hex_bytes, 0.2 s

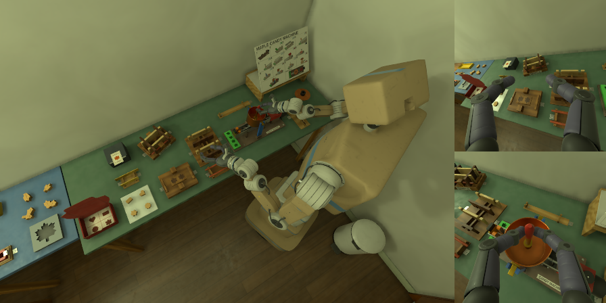R 196 1066 820, -67 61 41, 56 6 83, 8, tips 0 -14 145, 0 10 146. L -87 940 473, -75 37 55, 65 28 71, 51, tips 0 34 145, 0 -33 146. Base. Camera 1303, 1 89 45, 100 -1 0

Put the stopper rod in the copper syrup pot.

800800800800800800EED80072485A80095B8A8800800800800800800983800800800800800800800800800
